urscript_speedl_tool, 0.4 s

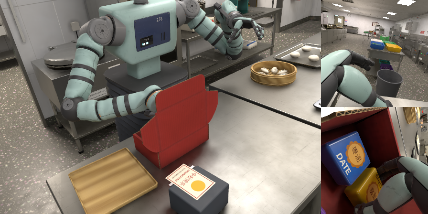R 42 562 758, 20 92 -35, 77 7 63, 53, tips 14 6 105, 18 72 105, 4 71 105. L 262 250 868, -33 49 -81, -85 22 48, 81, tips 13 10 103, 18 -89 104, 3 -89 105. Base. Camera 591, -5 49 87, 99 10 0

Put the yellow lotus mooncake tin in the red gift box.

speedl(in_tool([0.003, 0.001, 0.009, 0.00, 0.00, 0.00]), a=5) # right
rq_move(93) # right
set_thumb([-0.003, -0.055, 0.005]) # right
set_index([0.001, 0.031, 0.003]) # right
set_middle([-0.001, 0.024, 0.003]) # right
speedl(in_tool([0.000, 0.000, 0.000, 0.00, 0.00, 0.00]), a=5) # left
rq_move(0) # left
set_thumb([0.000, 0.000, 0.000]) # left
set_index([0.000, 0.000, 0.000]) # left
set_middle([0.000, 0.000, 0.000]) # left
set_base([0.000, 0.000, 0.000])
